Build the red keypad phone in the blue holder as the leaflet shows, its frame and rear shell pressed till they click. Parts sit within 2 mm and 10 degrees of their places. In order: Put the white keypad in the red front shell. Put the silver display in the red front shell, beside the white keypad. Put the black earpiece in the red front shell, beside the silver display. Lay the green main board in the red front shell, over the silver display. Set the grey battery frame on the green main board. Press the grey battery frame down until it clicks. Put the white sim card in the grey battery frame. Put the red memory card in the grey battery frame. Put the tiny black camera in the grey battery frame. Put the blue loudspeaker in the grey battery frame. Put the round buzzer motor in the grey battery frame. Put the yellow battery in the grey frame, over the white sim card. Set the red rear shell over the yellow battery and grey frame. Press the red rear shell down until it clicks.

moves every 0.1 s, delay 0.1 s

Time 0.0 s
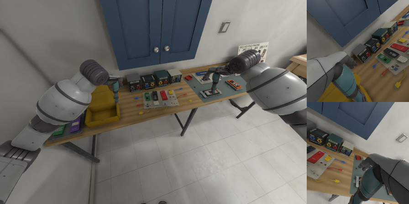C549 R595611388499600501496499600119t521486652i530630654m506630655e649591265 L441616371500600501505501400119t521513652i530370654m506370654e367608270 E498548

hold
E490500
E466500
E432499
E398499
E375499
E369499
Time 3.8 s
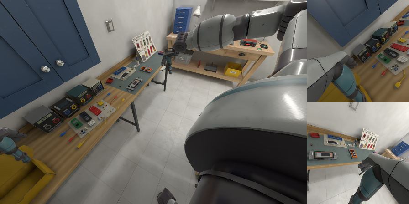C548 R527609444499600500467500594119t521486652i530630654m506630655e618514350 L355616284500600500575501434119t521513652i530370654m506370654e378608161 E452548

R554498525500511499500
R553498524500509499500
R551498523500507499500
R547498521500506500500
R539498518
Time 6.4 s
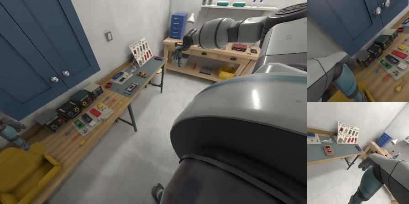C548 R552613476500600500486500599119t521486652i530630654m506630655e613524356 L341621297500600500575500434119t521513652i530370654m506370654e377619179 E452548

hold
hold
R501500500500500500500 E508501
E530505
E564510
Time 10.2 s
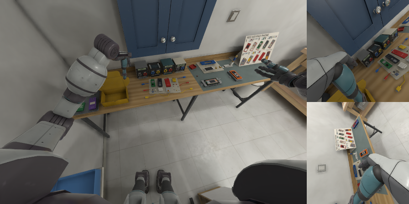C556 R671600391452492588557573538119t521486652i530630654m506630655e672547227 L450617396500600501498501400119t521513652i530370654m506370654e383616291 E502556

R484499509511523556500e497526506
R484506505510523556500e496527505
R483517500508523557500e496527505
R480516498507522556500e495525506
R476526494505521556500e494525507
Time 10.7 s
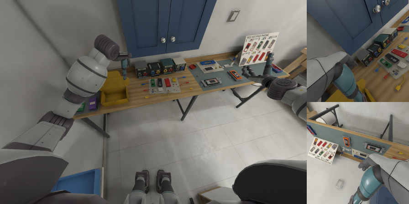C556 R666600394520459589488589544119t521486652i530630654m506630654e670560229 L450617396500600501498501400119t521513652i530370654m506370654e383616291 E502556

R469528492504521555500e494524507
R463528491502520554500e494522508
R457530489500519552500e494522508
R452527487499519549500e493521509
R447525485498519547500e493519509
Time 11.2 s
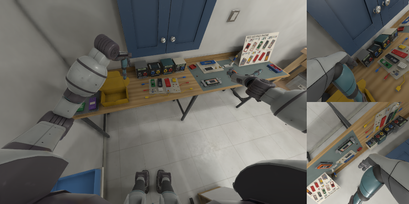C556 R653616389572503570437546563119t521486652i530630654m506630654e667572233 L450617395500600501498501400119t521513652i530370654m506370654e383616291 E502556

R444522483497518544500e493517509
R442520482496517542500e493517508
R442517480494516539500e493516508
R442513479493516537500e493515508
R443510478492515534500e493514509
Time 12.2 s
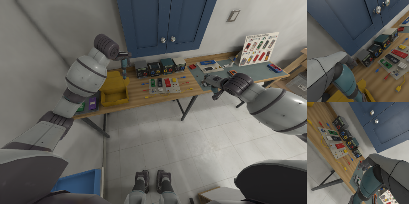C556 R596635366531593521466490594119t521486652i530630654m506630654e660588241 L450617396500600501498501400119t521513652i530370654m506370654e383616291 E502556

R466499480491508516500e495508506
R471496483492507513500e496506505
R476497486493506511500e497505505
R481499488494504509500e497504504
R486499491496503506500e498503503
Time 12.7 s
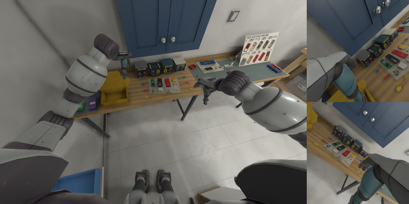C556 R578634356507600504482497598119t521486652i530630654m506630654e658592244 L450617396500600501498501400119t521513652i530370654m506370654e383616291 E502556

R491498494498502504500
R495500497
R498500499499500501500
hold
hold
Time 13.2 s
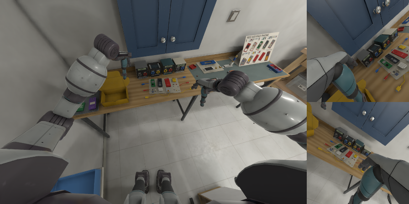C556 R573633353500600500485500599119t521486652i530630654m506630654e657593244 L450617396500600501498501400119t521513652i530370654m506370654e383616291 E502556

hold
Lm500501500
Li498500500m500515501
Li495500500m500553484
Li493500499m502569455
Li494500499m503552446
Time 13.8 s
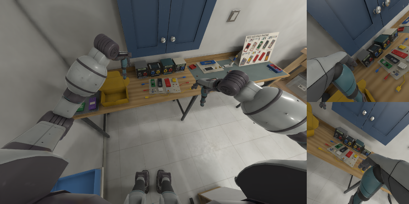C556 R573634353500600500485500599119t521486652i530630654m506630654e657593244 L450617396500600501498501400111t521514652i528371654m505394653e383616291 E502556

Lm502521462
hold
Lm500501492
Lm500500494
hold
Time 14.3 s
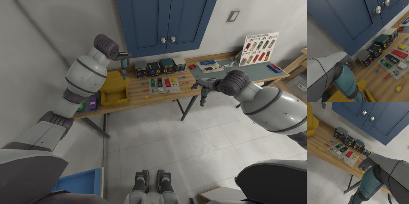C556 R573634353500600500485500599119t521486652i530630654m506630654e657593244 L450617396500600501498501400085t521514652i522371653m508446597e383616291 E502556

hold
Rt506503501i500503499m500501500
Rt542529502i502516493m500510499
Rt570565487i505533481m500527494
Rt564597461i507541470m500543483
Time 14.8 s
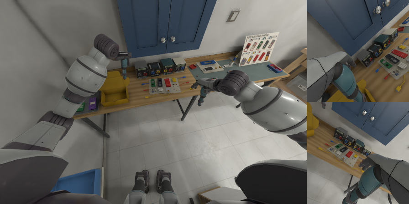C556 R573634353500600500485500599116t550502655i531640649m506637654e657593244 L450617396500600501498501400085t521514652i522371653m508445593e383616291 E502556

Rt518605443i505527478m501539480
Rt483577454i503513487m501529479
Rt475541475i501505494m500515487
Rt489511494i501502498m500505495
Rt494497507i502497502m500470521
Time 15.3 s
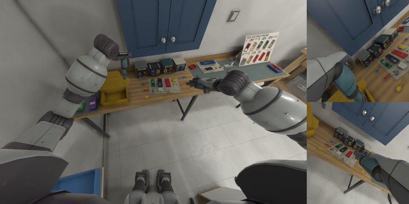C556 R573634353500600500485500599035t580624594i537671627m506688628e657593244 L450617396500600501498501400085t521514652i522371653m508445593e383616291 E502556

Rt489487517i503484513m500401523
Rt479480520i503475518m501370474
Rt472479514i501470518m501405429
Rt478486507m501464435
Rt488492502
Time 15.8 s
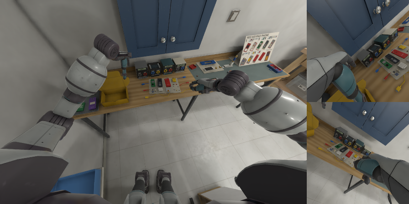C556 R573634353500600500485500599000t551602616i540642647m507550596e657593244 L450617396500600501498501400085t521514652i522371653m508445593e383616291 E502556

Rt496496500m500500492
Rt500497501
Rt500498500
hold
Le492492501
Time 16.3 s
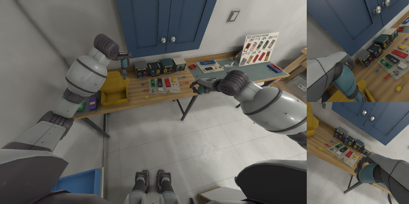C556 R573634353500600500485500599000t544596617i540636649m507550580e657593244 L450617396500600501498501400085t521514652i522371653m508445593e383616291 E502556

Le481480503
Le473470505
R500500500 Le473468505
Le475467505
Le477467505
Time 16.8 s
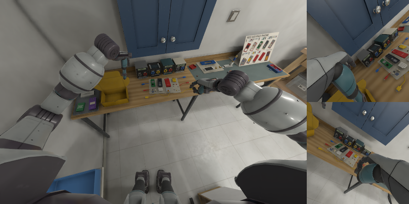C556 R573634353500600500485500599000t544596617i540636649m507550580e657593244 L450617396499600501498501400085t521514652i522371653m508445593e374606293 E502556

Le478466505
Le480467505
Le483467504
Le485467504
Le486467504
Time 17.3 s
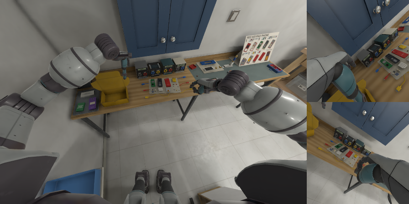C556 R573634353500600500485500599000t544596617i540636649m507550580e657593245 L451617396499600501498501400085t521514652i522371653m508445593e364589296 E502556

L499501499e489473504
Le493484502
hold
hold
hold
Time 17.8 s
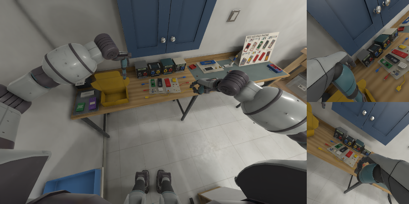C556 R573633353500600500485500599000t544596617i540636649m507550580e657593244 L450617395500600501498501400085t521514652i522371653m508445593e360578297 E502556

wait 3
R500502500 L503503495t500497501i500510502
R500504500 L507507488499503500500t500494501i500514502
R500507500 L513512479499510499500t500491501i500515501
R500508500 L516514474499518499500t500490500i500511500
R500511500 L516515472499524498500t500490500i500510500
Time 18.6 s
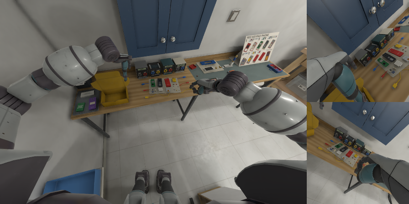C556 R573635353500600500485500599000t544596617i540636649m507550580e657593244 L453620391500600500492500400072t522507653i522385654m508445593e359579295 E502556

R500513500 L514514474499527498500t500490500i500510496
R500515500 L512513478499528498500t500489500i501511490
R500517499 L512512480498528498500t500490499i502510485e492493492
R498518498 L507510480498528497500t500490494i502509485
R497498498 L497499498500500500500t501489487i501503492 B500500500
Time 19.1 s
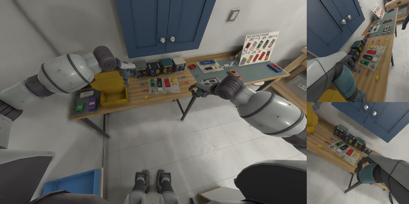C557 R573642353499600500485500599000t544596617i540636649m507550580e655596242 L461627378501600498449498414046t522491653i523404644m508446593e353579289 E502556

Lt502489482i501504497
Lt502491486
Lt501496493
Lt500497498
hold
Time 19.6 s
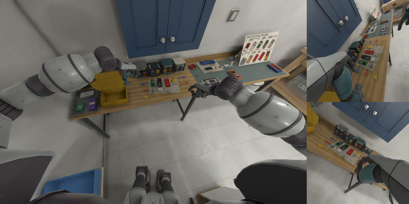C557 R573642353500600500485500599000t544596617i540636649m507550580e655596242 L461627379500600498449498414027t524475634i525410636m508446593e354579290 E502556

Lt500502502i500501500 B502498501
Lt501498499i501504498m500500499 B507493505
Lt500498499i500500499m501500500 B514485510
Lt500498499i500499500 B521478514
L502501502500500500500m500500501 B528472517
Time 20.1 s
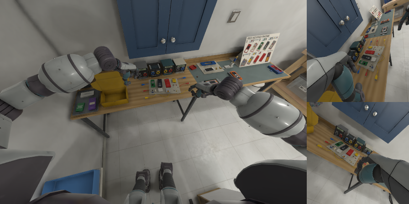C556 R574642353500600500485500599000t544596617i540636649m507550580e656596243 L461627379501600498449499414023t524473633i525413634m508445592e355579291 E502556

B532467520
B534464522
B535464523
B533467522
B530470520
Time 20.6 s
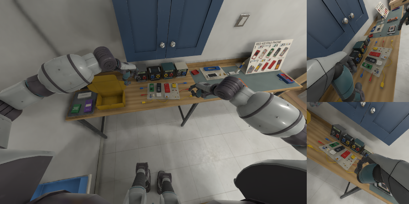C556 R573642353500600500485500599000t544596617i540636649m507550580e655596243 L461627379501600498449499414024t524472633i525411635m508445593e354579289 E502556

B525475517
B519480513
B512488508
hold
hold
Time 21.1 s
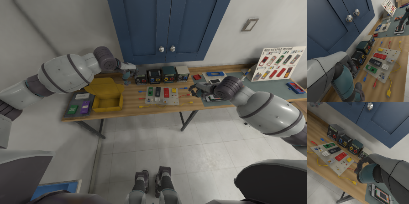C557 R573642353500600499485500599000t544596617i540636649m507550580e655596242 L461627378501600498449498414024t524472633i525411635m508445593e353579289 E502556

hold
hold
hold
hold
hold
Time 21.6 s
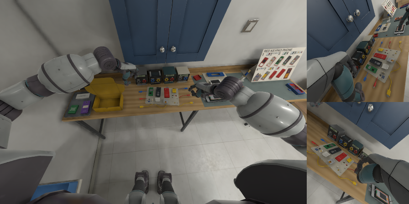C556 R573642353500600500485500599000t544596617i540636649m507550580e656596243 L461627379501600498449499414024t524472633i525411635m508445593e354579290 E502556

hold
hold
hold
L501501499
R501503500 L503504495500502500500
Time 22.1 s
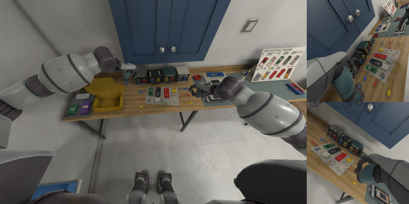C556 R573642353500600500485500599000t544596617i540636649m507550580e656596243 L461627379501600498449499414024t524472633i525411635m508445593e354579290 E502556

R500505500 L504508489500504500500
R500508499 L505512482499512499500
R499510499 L507515477499520499500
R499513499 L508515477499525498500
R499516499 L508515479498527498500
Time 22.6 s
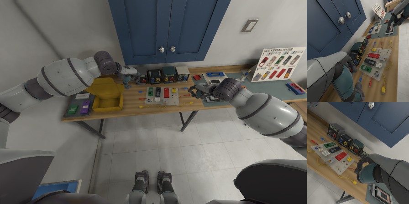C556 R574645353500600500485500599000t544596617i540636649m507550580e655597242 L463632372501600497436498423024t524472633i525411635m508445593e353580287 E502556

R500519499 L507514482498527498500
R500521498 L507513482498528498500
R501521498 L507513482497528498500
R500520498 L507515481497527498500
R500518499 L508523478498526498500
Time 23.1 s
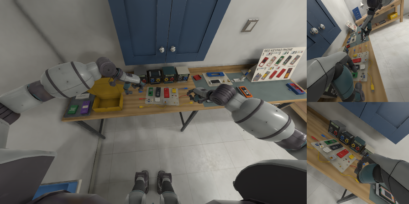C556 R573654352500600500485500599000t544596617i540636649m507550580e654600240 L467639362501600494408499461024t524472633i525411635m508445593e353581287 E502556

R500516499 L509530475498523498500e509512505
R500514499 L508536478498514499500e507513501
R499512499 L506538484499506500500e506514498
R500509499 L503536490
R500508499 L501530496
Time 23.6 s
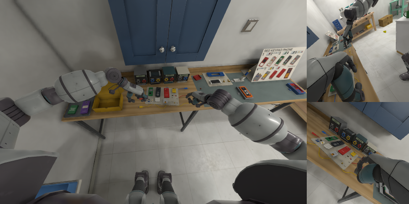C556 R573662352500600500485500599000t544596617i540636649m507550580e652603238 L471654351501600491400500491024t524472633i525411635m508445593e357587288 E502556

R500505500 L500521499
R500504500 L500514500
L500507500
hold
hold
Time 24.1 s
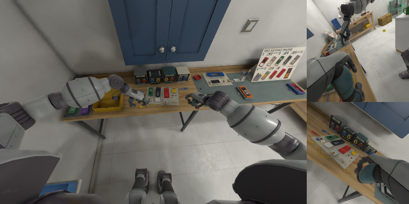C556 R573665351500600500485500599000t544596617i540636649m507550580e652604237 L471664350501600491400500492024t524472633i525411635m508445593e359591287 E502556

L500500500
hold
B500499500
B502496500
B504490500
B507484500
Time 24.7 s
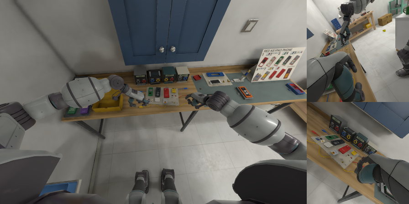C556 R574665352500600500485500599000t544596617i540636649m507550580e652604238 L472664350501600491400500491024t524472633i525411635m508445593e359591287 E502556

B509479500
B511475500
B513471500
B515468500
B516465500
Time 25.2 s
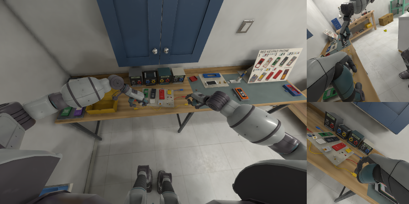C556 R573665352500600500485500599000t544596617i540636649m507550580e650604237 L472664350501600491400500491024t524472633i525411635m508445593e357591286 E502556

B516462501
B517461501
B517460500
B517461500
B517461500
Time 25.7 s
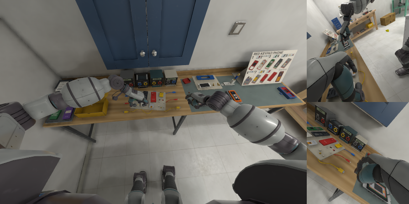C556 R573665351500600500485500599000t544596617i540636649m507550580e649604237 L471664350501600491400500492024t524472633i525411635m508445593e356591286 E502556

B517463500
B516465500
B514469500
B512472500
B510477500
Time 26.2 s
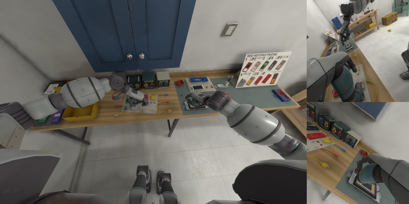C557 R573665351500600500485500599000t544596617i540636649m507550580e650604237 L471664350500600491400500492024t524472633i525411635m508445593e357591286 E502556

B508481501
B506486500
B504491500
hold
hold
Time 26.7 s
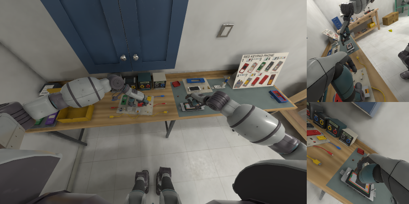C557 R573665351500600500485500599000t544596617i540636649m507550580e651604237 L471664350500600491400500492024t524472633i525411635m508445593e358591287 E502556

hold
hold
hold
hold
hold
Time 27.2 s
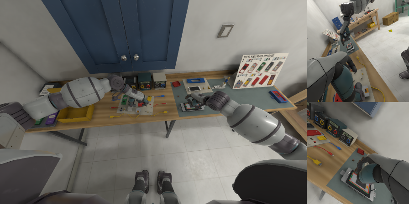C556 R573665351500600500485500599000t544596617i540636649m507550580e652604237 L471664350501600491400500491024t524472633i525411635m508445593e359591287 E502556

hold
hold
L494503501
L487506503
L476511506
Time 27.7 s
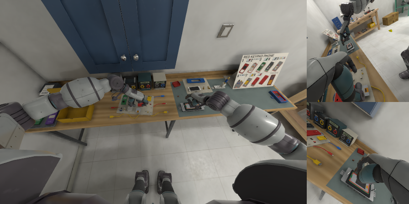C556 R573665351500600500485500599000t544596617i540636649m507550580e652604237 L470665351501600491400500491024t524472633i525411635m508445593e358591287 E502556

L467515508
L461518509
L462518508
L469518507
L477518506
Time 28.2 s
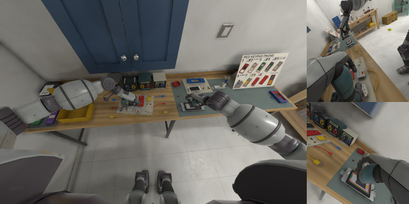C556 R573665351500600500485500599000t544596617i540636649m507550580e652604237 L453673354501600491400500492024t524472633i525411635m508445593e354591281 E502556

L488516503
L495512502
hold
L500503500
hold
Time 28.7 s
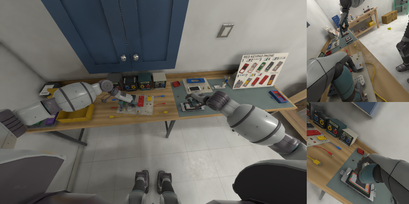C556 R573665351500600500485500599000t544596617i540636649m507550580e652604237 L449679355501600491400500492024t524472633i525411635m508445593e354592279 E502556

L500500499
Le499496501
hold
hold
hold
hold
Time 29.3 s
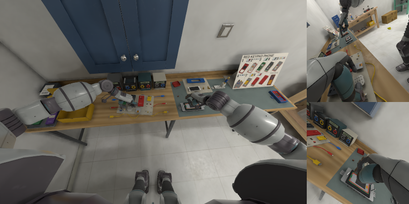C556 R573665352500600500485500599000t544596617i540636649m507550580e652604238 L448679356500600491400500492024t524472633i525411635m508445593e354592280 E502556

hold
hold
L501508501
L502515502500499500500
L502518501
L500513501
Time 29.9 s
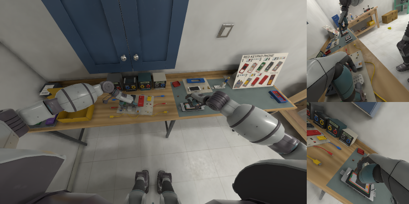C556 R573665352500600500485500599000t544596617i540636649m507550580e652604238 L449683356501600491400500491024t524472633i525411635m508445593e355593280 E502556

L500508500
hold
hold
Lt500498500i500502500
Lt500495500i501505500
hold
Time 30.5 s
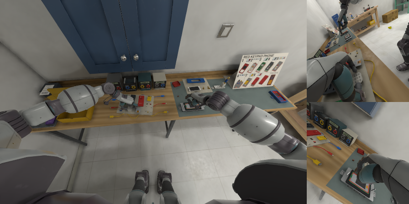C556 R573665352500600500485500599000t544596617i540636649m507550580e652604238 L449686356501600491400500491023t524472633i525411635m508445593e356595280 E502556

Li501505500
Lt500502500i500501500
Lt500500499i500502499m500500497
Lm500501496
Lt500498499i500502499m500501496
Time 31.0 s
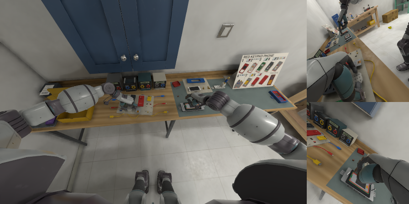C556 R573665352500600500485500599000t544596617i540636649m507550580e652604238 L449686356501600491400500491019t524470633i526416635m508445592e356595280 E502556

Lm500500496
hold
Lm500499497
hold
hold
L500493500
